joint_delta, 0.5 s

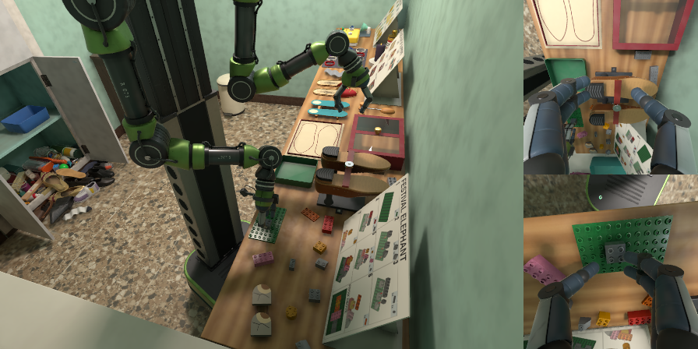R joints -50 -9 88 -33 -96 -64, 305 -39 55, -3 4 -100, -42 91 5, 34, tips 0 -25 144, 12 26 147, -12 26 147. L joints 38 -17 134 12 -80 163, 341 400 291, -1 0 -100, 94 34 -1, 58, tips 0 38 145, 12 -37 147, -12 -37 147. Torso joints 816. Base. Camera 803 -517 869, -54 52 -66, 74 67 -8

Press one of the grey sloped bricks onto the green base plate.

R712531495447668237506t500496502i500502500m500502500 L500500500500501500501t500500501i500500500m500500500 B500500500
